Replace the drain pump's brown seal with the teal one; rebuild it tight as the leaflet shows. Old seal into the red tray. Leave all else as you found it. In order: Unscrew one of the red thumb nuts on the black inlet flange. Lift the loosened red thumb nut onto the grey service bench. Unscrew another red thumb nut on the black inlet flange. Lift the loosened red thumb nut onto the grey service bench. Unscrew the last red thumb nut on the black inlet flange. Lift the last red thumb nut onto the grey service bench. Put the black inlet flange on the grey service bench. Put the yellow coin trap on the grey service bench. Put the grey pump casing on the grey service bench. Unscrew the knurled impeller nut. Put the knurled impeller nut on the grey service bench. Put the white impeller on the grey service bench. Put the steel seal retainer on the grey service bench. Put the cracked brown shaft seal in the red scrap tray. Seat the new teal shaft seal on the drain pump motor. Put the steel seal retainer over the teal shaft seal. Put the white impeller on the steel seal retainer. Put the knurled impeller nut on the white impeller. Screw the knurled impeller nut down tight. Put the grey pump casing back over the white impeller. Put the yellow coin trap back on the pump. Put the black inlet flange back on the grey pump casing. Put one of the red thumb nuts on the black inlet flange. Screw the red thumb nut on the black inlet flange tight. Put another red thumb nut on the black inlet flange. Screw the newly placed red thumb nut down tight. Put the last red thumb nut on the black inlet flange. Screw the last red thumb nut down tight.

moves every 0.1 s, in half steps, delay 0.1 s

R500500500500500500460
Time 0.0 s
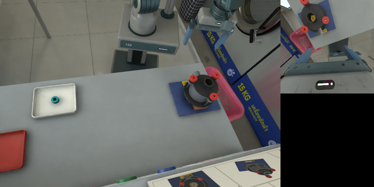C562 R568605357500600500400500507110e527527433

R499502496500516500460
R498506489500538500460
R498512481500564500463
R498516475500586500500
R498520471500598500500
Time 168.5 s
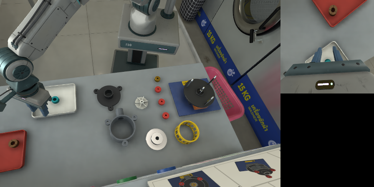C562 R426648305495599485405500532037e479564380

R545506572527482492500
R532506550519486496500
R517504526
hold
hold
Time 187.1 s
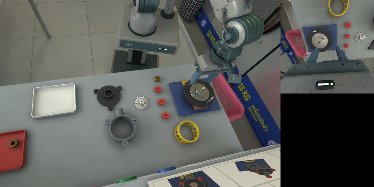C562 R565620326501600500402501480068e530535403

R395508484
R397518485
R397526485
R401536486
R407546487
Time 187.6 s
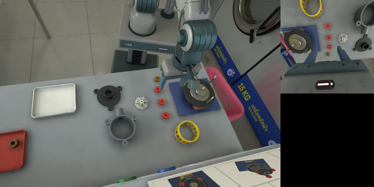C562 R537625322501600500402501480068e522535403

R415560487
R427570489
R446578492
R463576493
R481562496
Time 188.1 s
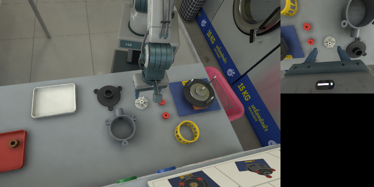C562 R521642320501600501402501480068e517538397

R492544500
R500522502
R500508500
hold
hold
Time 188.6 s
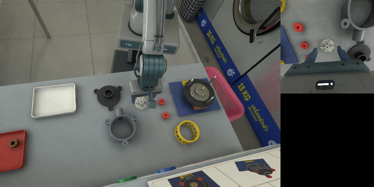C562 R519650320501600500402501480068e516541392

hold
R500516500
R500532500
R500538500
R500530500
R500516500
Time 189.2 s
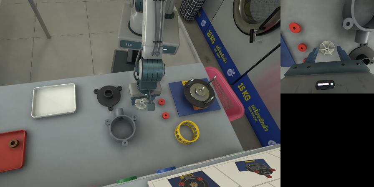C562 R519655320501600500402501480068e516543389

R500506500
hold
R500500500500500500460
R500500500500500500460
R500500500500500500460
hold
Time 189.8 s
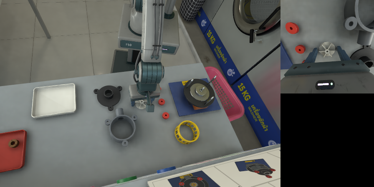C562 R519658320501600500402501480063e516544388

R500500500500500500460
R500500500500500500490
R500498500500500500490
R500498500500500500490
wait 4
R498492500
R500480502
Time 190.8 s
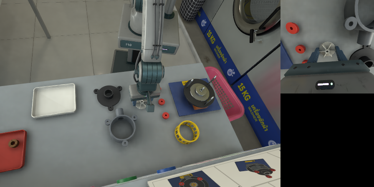C562 R519657320501600500402501480055e516544388

R504454501
R512430503
R530414505
R545412508
R563416510502500500500
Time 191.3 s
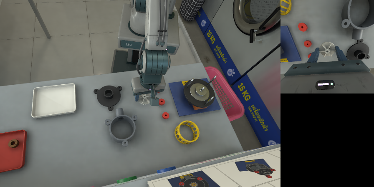C562 R523641320501600500402501480055e519538398

R575426511
R586438511
R591448515
R595456516
R599464516
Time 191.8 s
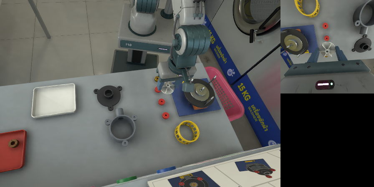C562 R542625323501600501402501480055e524535403

R601474515
R603482515
R601494515
R593506513
R570520510
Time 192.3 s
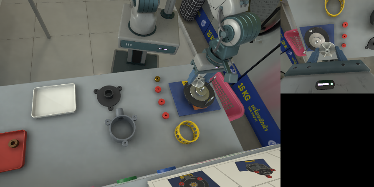C562 R569619327501600501402501480055e532535403

R543530508
R519532504
R508532502
R500530500
R498528500
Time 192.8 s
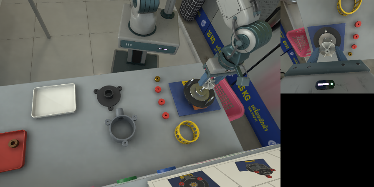C562 R580626329501600501402501480055e536538399

R498518500
hold
hold
R500498500
hold
hold
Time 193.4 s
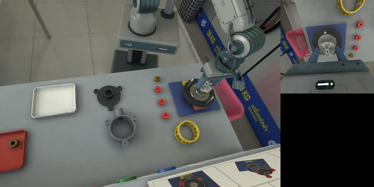C562 R580630329501600501402501480055e537538398

hold
R500504500
R500510498
R500514498
R500514500
R500512500
